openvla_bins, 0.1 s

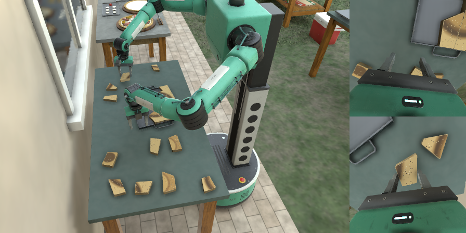R -314 -270 1739, 0 74 67, -100 1 -1, 53. L -185 43 1397, 2 74 68, 95 -23 23, 69. Base. Camera 1039, -1 -74 -67

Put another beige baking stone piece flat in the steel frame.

149 136 120 129 151 148 101 114 141 114 127 138 137 160 128 128 128
